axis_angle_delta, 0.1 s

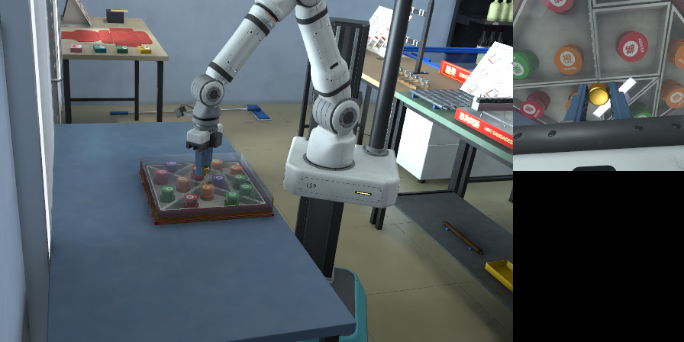R 334 -339 856, 0 0 -100, -95 31 0, 27. Base. Camera 1694 -28 1478, -91 -11 -40, -16 98 9

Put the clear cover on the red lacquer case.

position: 0.0 0.0 -0.1; gripper: 5.0
base: 0.0 0.0 0.0
